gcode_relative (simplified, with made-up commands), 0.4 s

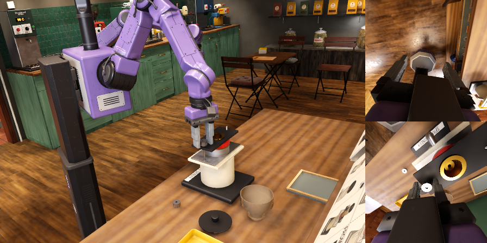R 199 -567 202, 0 0 -100, 100 -9 0, 37. L 585 36 254, 0 0 -100, 0 -100 0, 94. Base. Camera -286 -1295 633, 46 80 -38, 85 -52 -8

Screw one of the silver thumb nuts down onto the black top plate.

T1 G91 G1 X-0.2 Y-0.6 Z-0.2 A0.2 B0.0 C0.2 S0.1
